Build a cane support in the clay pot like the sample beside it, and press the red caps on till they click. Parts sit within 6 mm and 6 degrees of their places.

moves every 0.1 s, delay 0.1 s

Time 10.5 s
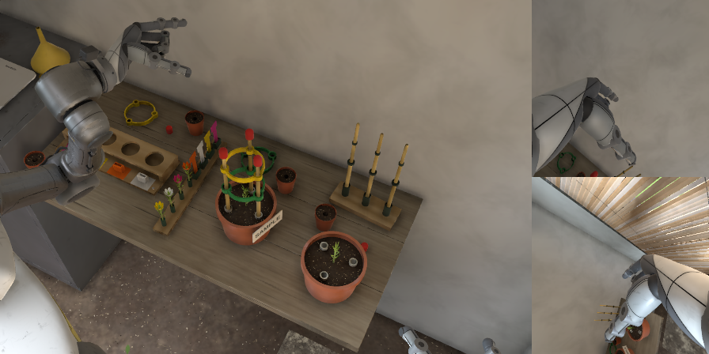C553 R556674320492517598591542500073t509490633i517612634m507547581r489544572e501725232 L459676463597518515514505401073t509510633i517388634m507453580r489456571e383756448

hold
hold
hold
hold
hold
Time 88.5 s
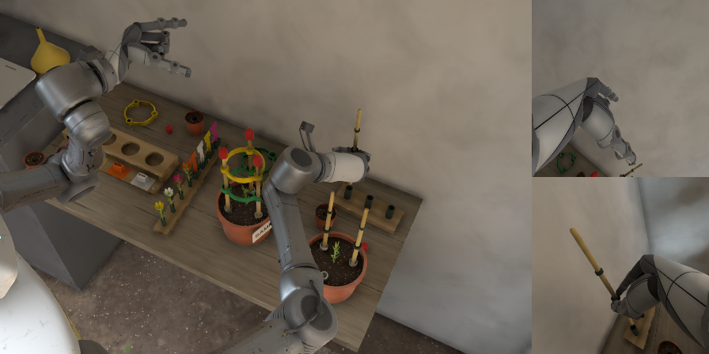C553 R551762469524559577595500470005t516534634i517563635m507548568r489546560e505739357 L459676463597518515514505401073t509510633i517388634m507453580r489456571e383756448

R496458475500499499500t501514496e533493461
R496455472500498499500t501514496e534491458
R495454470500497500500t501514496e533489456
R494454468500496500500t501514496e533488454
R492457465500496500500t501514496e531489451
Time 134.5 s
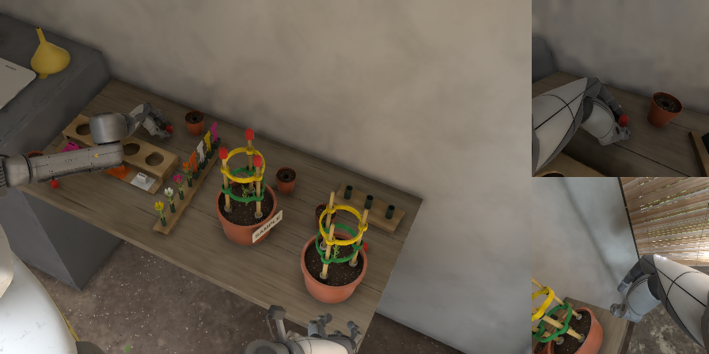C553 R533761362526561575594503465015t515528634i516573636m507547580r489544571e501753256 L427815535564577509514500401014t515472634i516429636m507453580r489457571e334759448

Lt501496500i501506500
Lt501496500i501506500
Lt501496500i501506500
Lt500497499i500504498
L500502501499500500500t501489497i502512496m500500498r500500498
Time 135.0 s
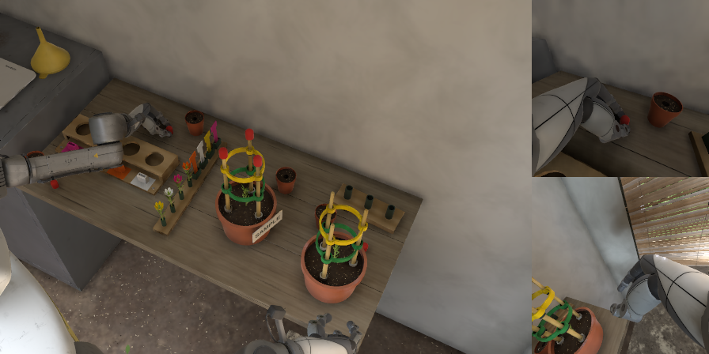C553 R533761362526561575594503465015t515528634i516573636m507547580r489544571e501753256 L426815535564577509514500401006t516467635i517436636m507453580r489457571e334759448

L500494501t501485495i502515494m500500496r500500497
L501483500t501490497i502508497r500500497e494490508
L505475495t500491497i501508497m500500497r500500497e493488508
L509472489t501490498i502509497m500500497r500500497e494490507
L515467482t500492498i501509497m500500497r500500497e497491507
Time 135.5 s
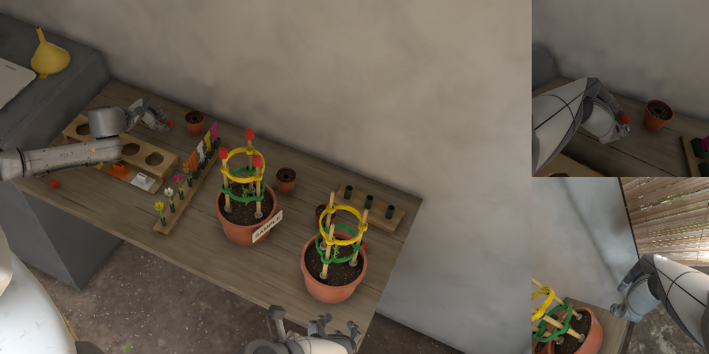C553 R533761362526561575594503465015t515528634i516573636m507547580r489544571e501753256 L427808534564577509515500401005t516466634i517437635m507453576r489457568e330755450

L520462476t501489497i502511496m500500497r500500497e501492508
L523458472t501487496i502513495m500500497r500499497e507492509
L525458471t501485496i502515495m500500497r500499497e513494511
L525457471t501483495i502517494m500500497e519495513
L525458470t502481494i503518493m500499497r500499498e525496514
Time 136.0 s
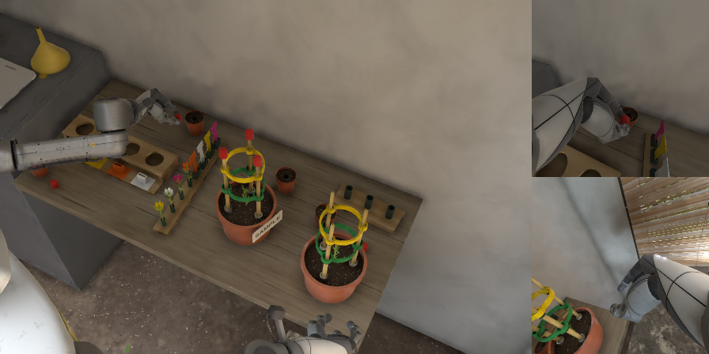C553 R533761362526561575594503465015t515528634i516573636m507547580r489544571e501752256 L439786520564577510515500401005t516466634i517438635m507453571r489456562e326751452

L525458470500501500500t502480493i504519492e531495515
L525459470500503500500t502480493r500499499e536494516
L525460470499505500500t502480493m500499499r500498499e539493517
L526460470499507500500t502480493i501519492e543492519
L527461470499508500500t502480493e547491520
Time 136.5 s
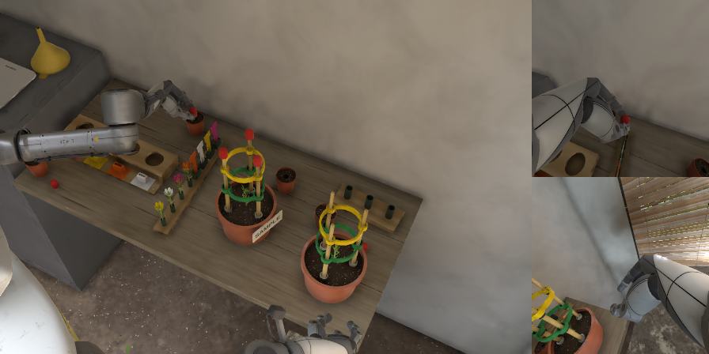C553 R533761362526561575594503465015t515528634i516573636m507547580r489544571e501752256 L451765505564577508512500401004t516465634i520438635m507452568r489454561e330747457

L527462470500509500500t502481493e551490520
L528463469500510499500t502480493e555488519
L529464469499511499500t503480493
L530466469499511500500t502482494i502517493
L531468468499510500500t502484495i502515494
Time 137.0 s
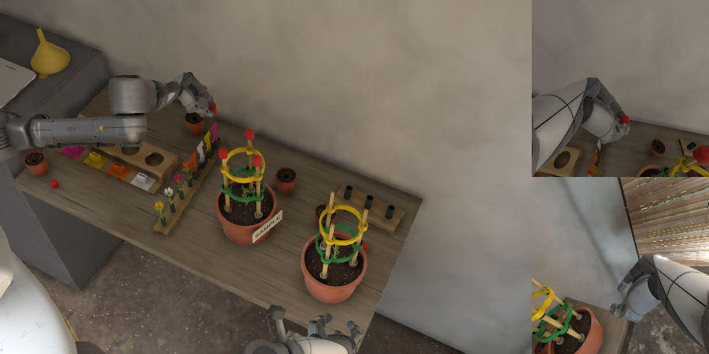C553 R533761362526561575594503465015t515528634i516573636m507547580r489544571e501753256 L466745488564577498496501400005t516466634i518438635m507451568r489453560e341741464

L533470468499510500500t501491497i501509497
L535473467499510500500t501492498i501508498e576483509
L537480465499510500500t502490497i502510496e578484505
L538487463500509499500t501490498i501509497e580487499
L539493462499508499500t502488497i502512496e582491492
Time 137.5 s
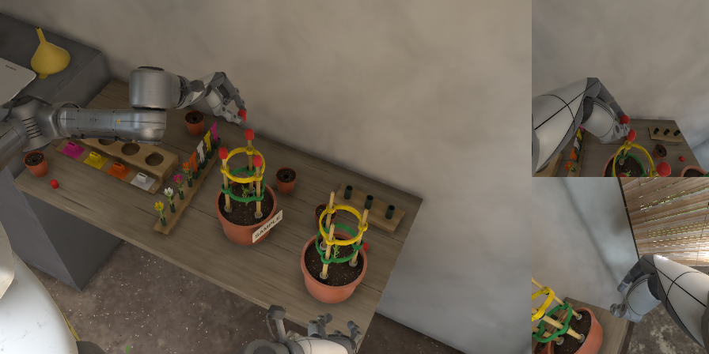C553 R533761362526561575594503465015t515528634i516573636m507547580r489544571e501753256 L484729470562577486478500402006t516466634i517437635m507451568r489453560e361735468

L538497461499506499500t502486496i502513495e582492486
L538503460t502488497i502512496e582494481
L538506459t501492498i501508497
L538509459
L537511460e578493467
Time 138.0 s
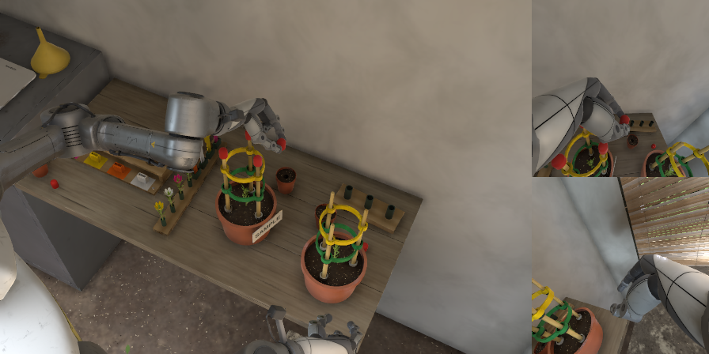C553 R533761362526561575594503465015t515528634i516573636m507547580r489544571e501753256 L505728448561577481470500405006t516466634i517437635m507451568r489453560e385736464

L535512462e572491466
L530512467t501490497i501509497
L522511474t501491498i501508498
L515508483
L507504492t501492498
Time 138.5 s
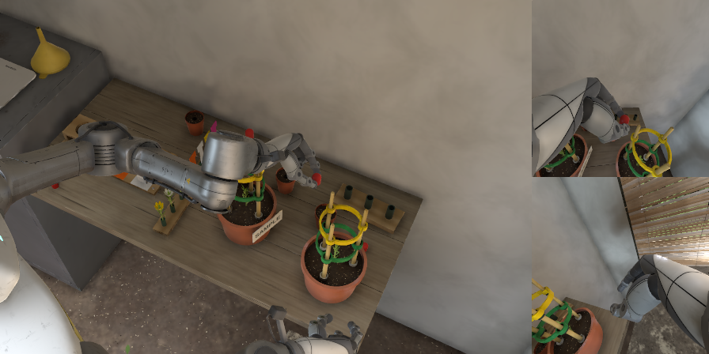C553 R533761362526561575594503465015t515528634i516573636m507547580r489544571e501753256 L523733429561577481470500405006t516466634i517437635m507451568r489453560e404737453

L501502498t501492498i502509497
hold
hold
hold
hold
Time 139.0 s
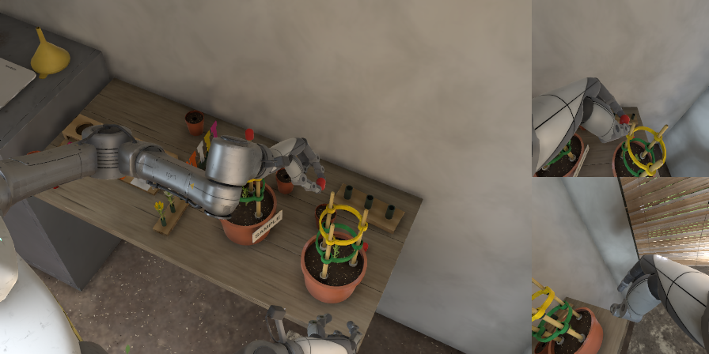C553 R533761362526560575594503465015t515528634i516573636m507547580r489544571e501753256 L525734427561577481470500405006t516466634i518437635m507451568r489453560e406737452

L508503499500501500500
L516505496501500501500
L516507496
L511507497501500500500t501490497i501511497e538484478
L504508500t501492497i500509497
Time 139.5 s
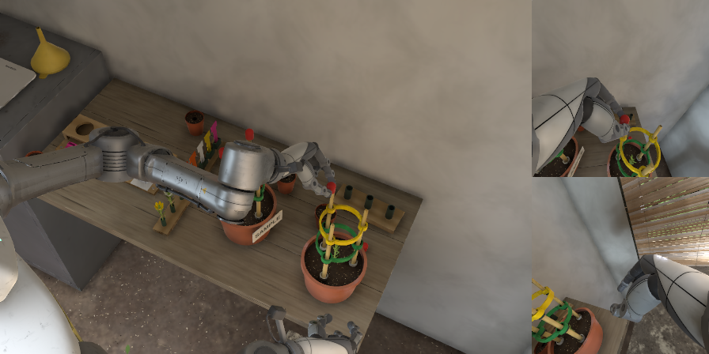C553 R533761362526561575594503465015t515528634i516573636m507547580r489544571e501753256 L531736425560578482470501405006t516466634i518437635m507451568r489453560e411736449

L499509501i501509497
L497510501t501492498
L497509501t501491498
L499506501
hold
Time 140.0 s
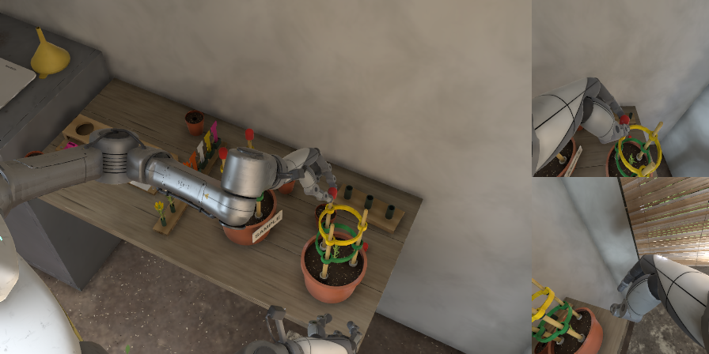C553 R533760362526560575594503465015t515528634i516573636m507547580r489544571e501753256 L531740425561577482470501405006t516467634i517437635m507451568r489453560e410737449

hold
L499502501
hold
hold
L498503501t501495499i501504499
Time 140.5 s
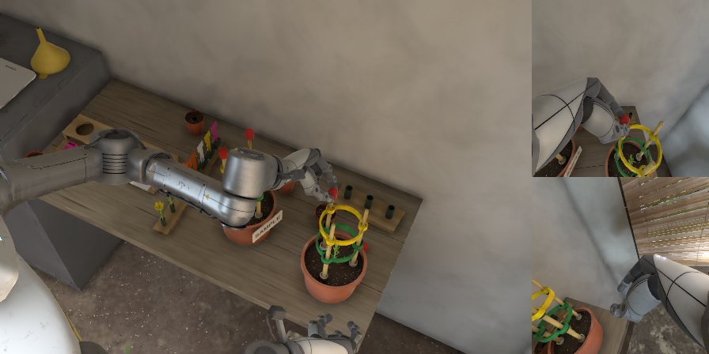C553 R533761362526561575594503465015t515528634i516573636m507547580r489544571e501753256 L531740425561577482470501405006t516466634i517437635m507451568r489453560e410738449

Lt500499500i500501500
Lt500501500i500499500
Lt500501500
Lt500501500i500499500
Lt500501500i500499500
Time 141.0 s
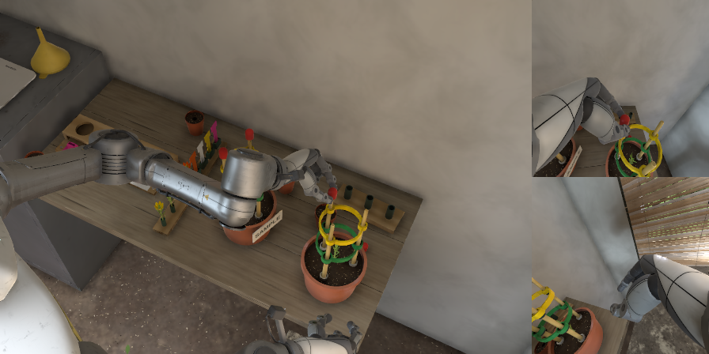C553 R533761362526561575594503465015t515528634i516573636m507547580r489544571e501753256 L531740425561577482470501405008t516468634i518436635m507451568r489453560e410738449

Lt499505500i499494500m500500501
L498499501t499509500i499489500m500500502r500502505
L495490502t498511500i499486500m499502507
L492480503t498509500i499488500m499501505r500501506
L488476505t499505500m499502508r500501506e530476491
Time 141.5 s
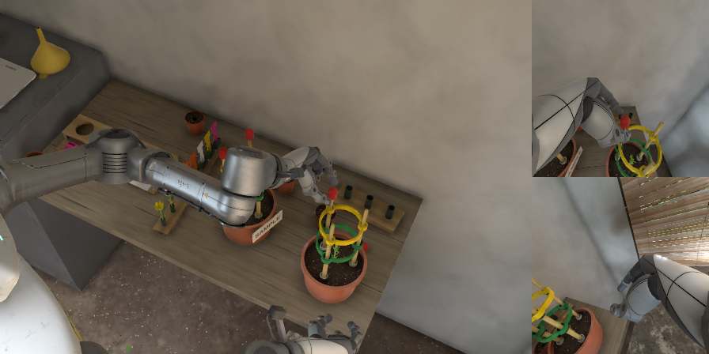C553 R533761362526561575594503465015t515528634i516573636m507547580r489544571e501753256 L531738425561577482470501405024t514478634i516423635m507452572r489455564e410737449

L484477509t500501500i500497500m500500506r500501505
L474480517m500500506r500501504
L465484522r500501502
L457487528e500489507
L454489531e495489510
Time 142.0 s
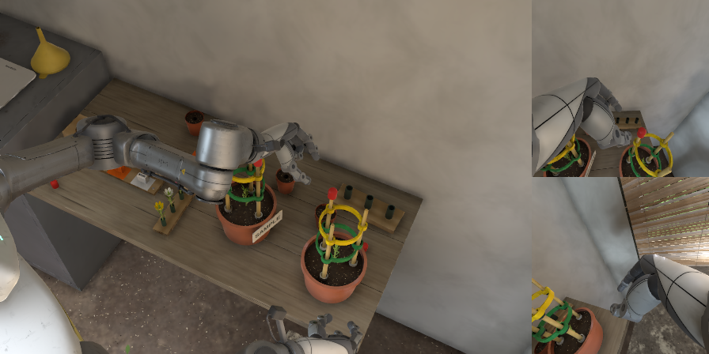C553 R533761362526560575594503465015t515528634i516573636m507547580r489544571e501753256 L518726432561577482470502405028t514480634i516418636m507453580r489456571e404734455

L452492533e492491510
L451495533e491493508
L451501533e489495507
L451506532e486497506
L451512530e484499504
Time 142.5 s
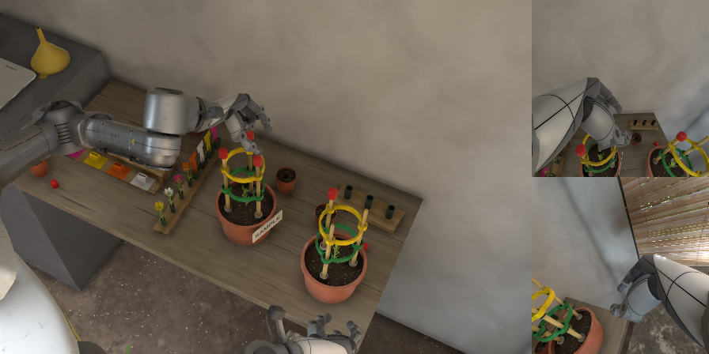C553 R533761362526560575594503465015t515528634i516573636m507547580r489544571e501753256 L494723448561577482470502405028t514480634i516418636m507453580r489457571e380735465

L451515529
L450519528
L451523526
L451527524
L452529524e479503495
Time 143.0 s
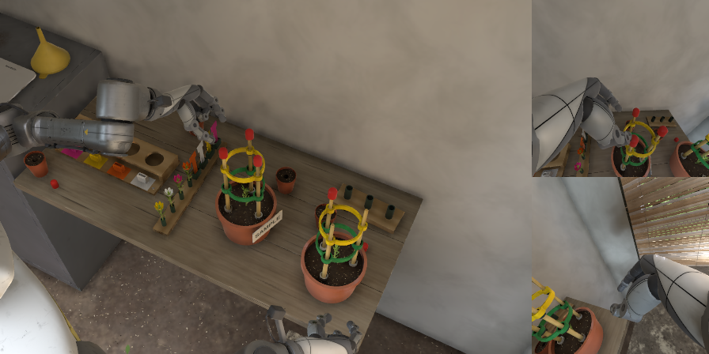C553 R533761362526560575594503465015t515528634i516573636m507547580r489544571e501753256 L469731461561577482470502405028t514480634i516418636m507453580r489457571e349739466

L453531523e479502494
L454532522499499500500e480504492
L454534520499496500500e484508489
L455535519500493500500
L455536517500488499500
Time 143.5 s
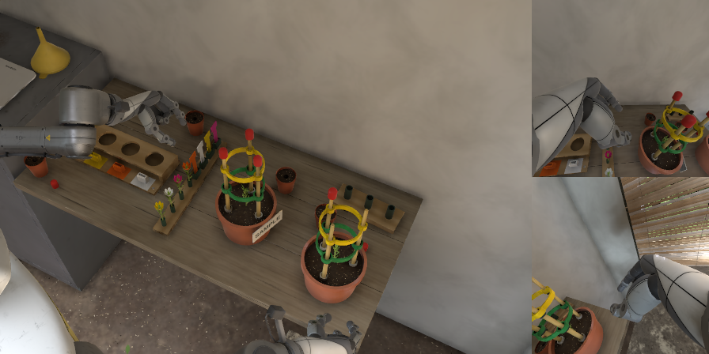C553 R533761362526561575594503465015t515528634i516573636m507547580r489544571e501753256 L445745471561577484473501404028t514480634i516418636m507453580r489457571e318739457

L456537515500484499500
L458535512500481499500
L460533510500480499500
L462531508500480498500e512531478
L464530507500480498500
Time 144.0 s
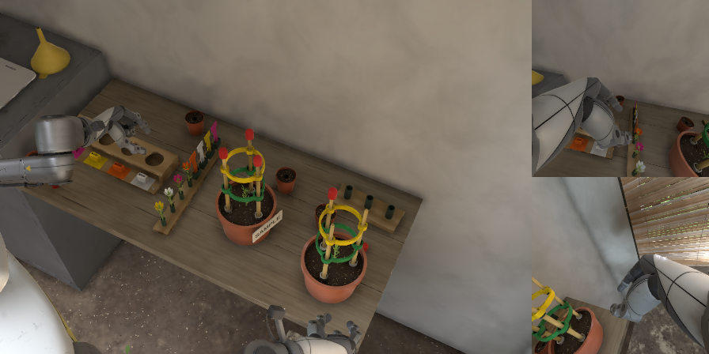C553 R533761362526561575594503465015t515528634i516573636m507547580r489544571e501752256 L424762478565576503502502400028t514480634i516418636m507453580r489457571e302748439

L465528505501480499500
L466527504501480499500
L467526502501480499500e520531479
L468525502500480498500e521529480
L468525501500480498500e522529478
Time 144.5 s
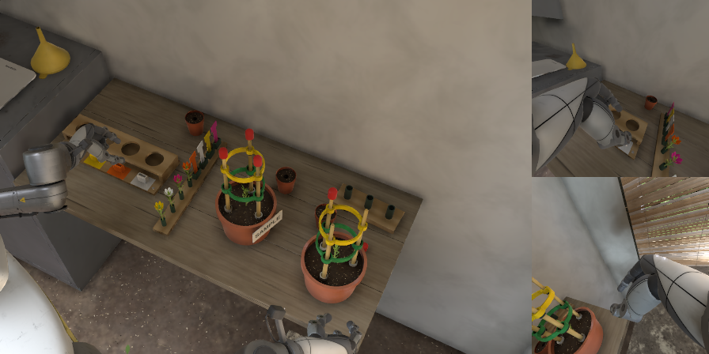C553 R533761362526561575594503465015t515528634i516573636m507547580r489544571e501752256 L405774480561575526536503407028t514480634i516418636m507453580r489457571e296757421

L468524500501480499500e523529477
L468524498501480499500e523527476
L468525498501480499500e523526476
L467525497501481499500e522525476
L466525496500481499500e521524475
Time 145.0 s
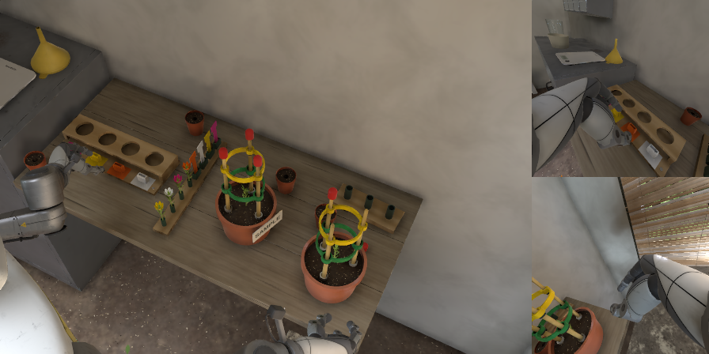C553 R533761362526561575594503465015t515528634i516573636m507547580r489544571e501752256 L388786481550573546566502425028t514480634i516418636m507453580r489457571e296764405

L464525495500480499500e521521474
L463525494501480499500e520519474
L461527492501481499500e518517472
L460528491500481499500e516515472
L460526491500483499500e513511473
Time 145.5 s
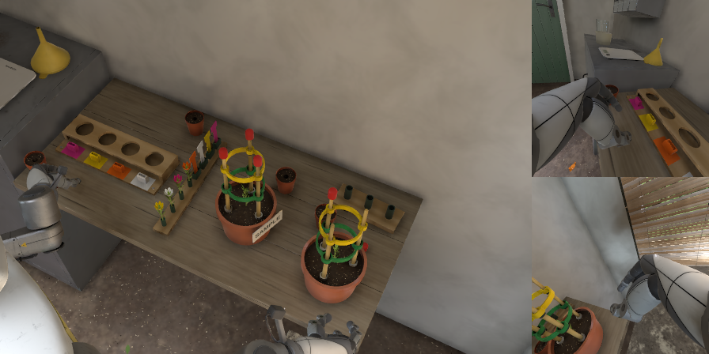C553 R533761362526561575594503465015t515528634i516573636m507547580r489544571e501753256 L368797478534571561587501451028t514480634i516418636m507453580r489457571e297768390

L462524491500485500500e511509475
L470520492500489500500
L480515494500493500500e514510478
L490509497e517511481
L496505499e518511484
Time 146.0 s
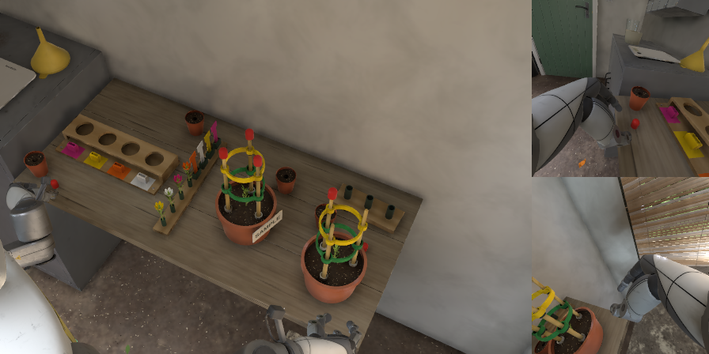C553 R533761362526561575594503465015t515528634i516573636m507547580r489544571e501752256 L352806474521571567596499470028t514480634i516418636m507453580r489457571e297769379

hold
L500502501500500500500
hold
hold
L500507506t500499500i500502500
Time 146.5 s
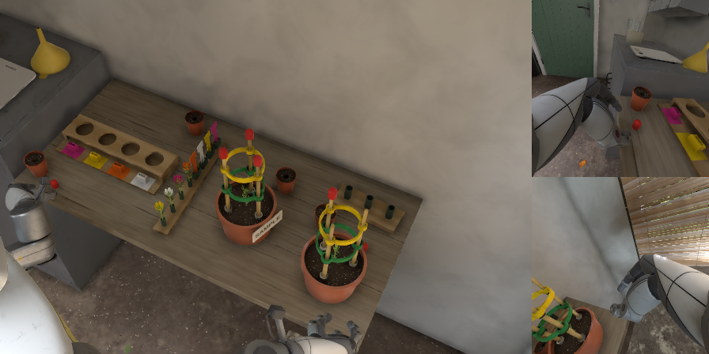C553 R533761363526561575594503465015t515528634i516573636m507547580r489544571e501752256 L352806474521571567596499471028t514480634i516418636m507453580r489457571e299771376

L501512513501500501500t501495500i500505500
L502515517i500505500
L503515517i500505500
L503514516500500500500t501496500i500505500
L503513514i500505500
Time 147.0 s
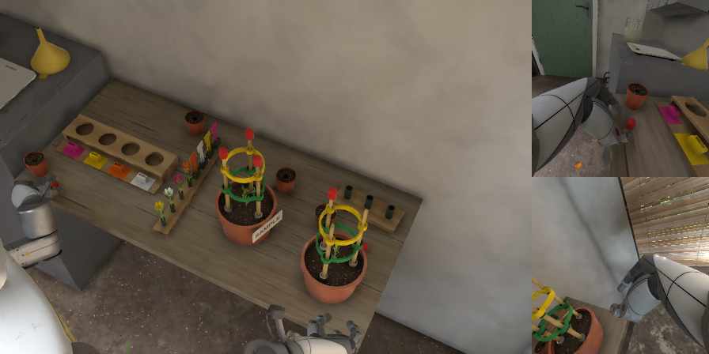C553 R533761363526561575594503465015t515528634i516573636m507547580r489544571e501752256 L352811480520570568596500471021t514475634i517424636m507453580r489457571e302773380

L503513512t501497500i500505500e513507507
L502511510t501496500i500505500
L501508507i500506500
Lt501496500i500506500
Lt501496500i500506500
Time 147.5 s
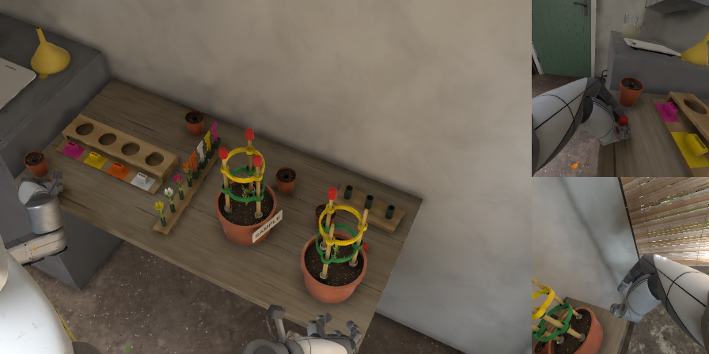C553 R533761363526561575594503465015t515528634i516573636m507547580r489544571e501752256 L354815485520570568596500472012t515470634i517431636m507453580r489457571e305774385

Li500506500
Lt501496500i501506500
Lt500498500i501505499
Lt501489497i502511496m500500498r500500498
Lt502481494i503518492m500500496r500500497
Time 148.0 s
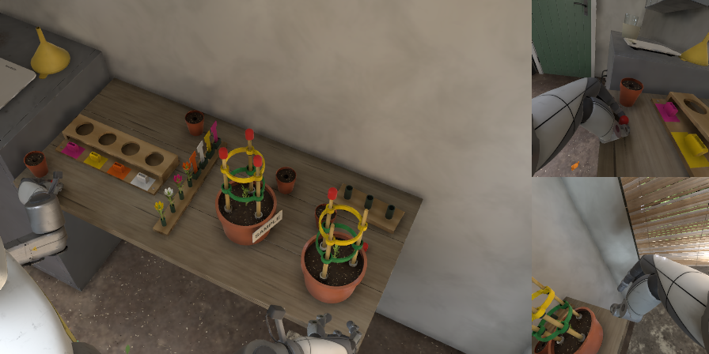C553 R533761362526561575594503465015t515528634i516573636m507547580r489544571e501752256 L353815485520570568596500472007t515468635i517437636m507453580r489457571e305774385

L500503500t502478492i503520491r500500497
Lt502478492i503521491m500500497r500500497
Lt502479493m500500497r500500497
Lt502479493m500500497r500500497
Lt502479493m500500497r500500497
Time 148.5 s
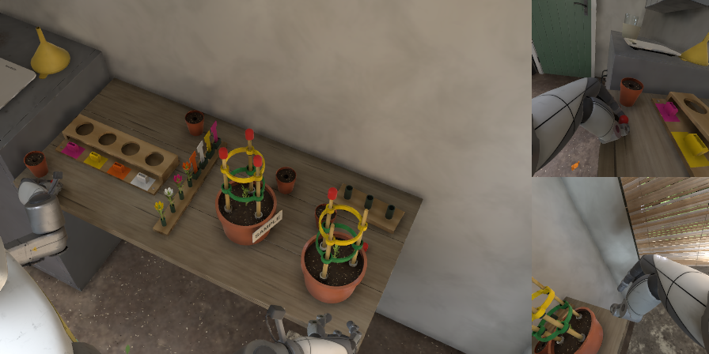C553 R533761362526561575594503465015t515528634i516573636m507547580r489544571e501752256 L354815485520570568596500472005t516466634i517438635m507452575r489457566e305774385

Lt502479493m500500497r500499497
L500499501t502479493m500500497r500499497
L500490501t502479493m500500497
L502483499500501500500t502479493m500500497r500499498
L508482495500503500500t502479493m500500497
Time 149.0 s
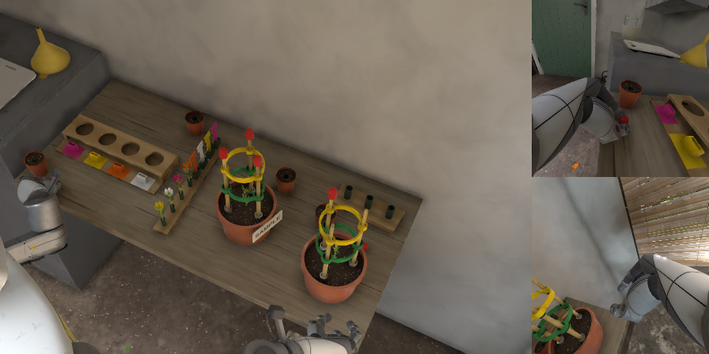C553 R533761362526561575594503465015t515528634i516573636m507547580r489544571e501752256 L354812485520571568596500472005t516466634i517438635m507452571r489456562e305774385

L517483490500506500500t502479493m500499497r500499499e506504496
L528483484500509500500t502479493r499498499e509506496
L536483480500511500500t502479493e513508496
L541484477500512500500t502479493e517510496
L543484476500514500500t502479493e519510499
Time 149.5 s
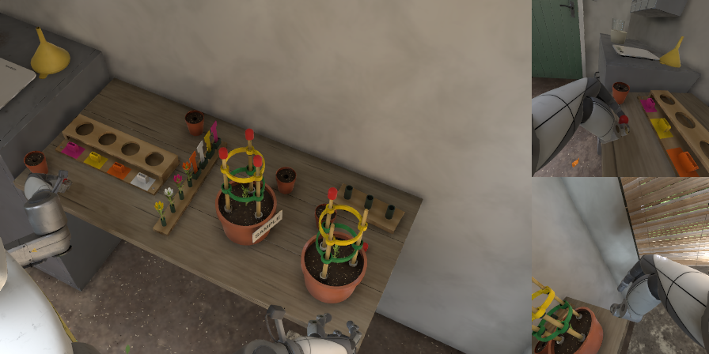C553 R533761362526561575594503465015t515528634i516573636m507547580r489544571e502753256 L367801477529571565591500459005t516466634i517438635m507451568r489453560e304774383

L545483477500515500500t502479493e521511501
L545483478500516500500t502479493e523512504
L545483479500517500500t502479493e526513507
L545484480500518499500t502478493e528514510
L545484480500518499500t502478493e531515512
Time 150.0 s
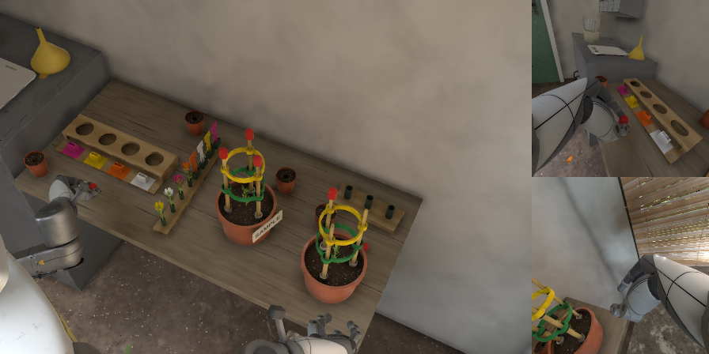C553 R533761362526561575594503465015t515528634i516573636m507547580r489544571e501752256 L391791464544571555577501437005t516466634i517438635m507451567r488453560e307775385

L545483480500519499500t502479493e535516514
L546483481500519500500t502479493e539516517
L546483482500520500500t502479493e543516519
L546483482500520499500t502479493e546516520
L545483482500520499500t502479493e550516522
